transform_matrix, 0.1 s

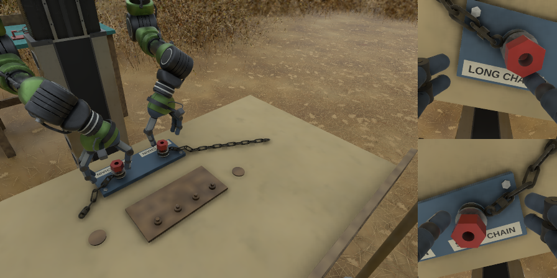R 390 -108 925, 0 0 -100, -22 -98 0, 74, tips 0 -46 145, 12 45 147, -12 45 147. L 348 94 926, 0 0 -100, 15 -99 0, 74, tips 0 46 146, 12 -45 146, -12 -45 146. Base. Camera 932 -234 1411, -59 53 -60, 65 76 3
right matrix: 0.975 -0.222 0.003 0.390 -0.222 -0.975 -0.004 -0.108 0.004 0.003 -1.000 0.925; gripper: 0.074; thumb: 0.000 -0.046 0.145; index: 0.012 0.045 0.147; middle: -0.012 0.045 0.147
left matrix: 0.989 0.147 -0.001 0.348 0.147 -0.989 0.004 0.094 0.000 -0.004 -1.000 0.926; gripper: 0.074; thumb: 0.000 0.046 0.146; index: 0.012 -0.045 0.146; middle: -0.012 -0.045 0.146
base: 0.000 0.000 0.000

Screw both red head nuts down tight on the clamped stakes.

right matrix: 0.981 -0.195 0.001 0.389 -0.195 -0.981 -0.002 -0.135 0.001 0.002 -1.000 0.926; gripper: 0.073; index: 0.012 0.044 0.146
left matrix: 0.989 0.145 0.001 0.353 0.145 -0.989 0.003 0.124 0.001 -0.003 -1.000 0.926; thumb: 0.000 0.046 0.145
